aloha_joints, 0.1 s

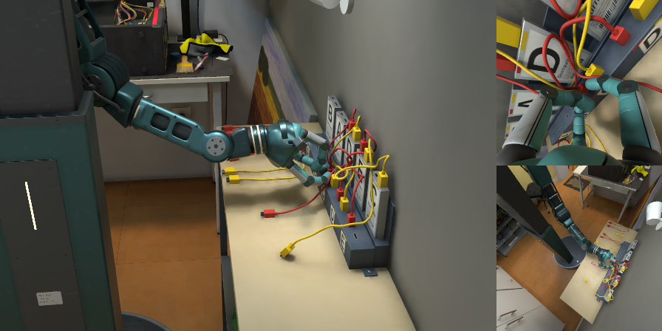R joints 108 16 53 150 -34 29, -36 -575 69, -2 -85 -52, 3 52 -85, 24, tips 0 15 120, 18 10 146, -23 13 147. Torso joints 720. Base. Camera -1134 -285 688, 87 -9 -48, -11 -99 0
[1.885, 0.277, 0.928, 2.614, -0.586, 0.511, 0.16, 0.000, 0.015, 0.120, 0.018, 0.010, 0.146, -0.023, 0.013, 0.147, 0.720, 0.000, 0.000, 0.000]

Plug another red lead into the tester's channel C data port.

[1.888, 0.282, 0.919, 2.612, -0.592, 0.512, 0.21, 0.000, 0.015, 0.119, 0.027, 0.015, 0.151, -0.021, 0.012, 0.149, 0.720, 0.000, 0.000, 0.000]
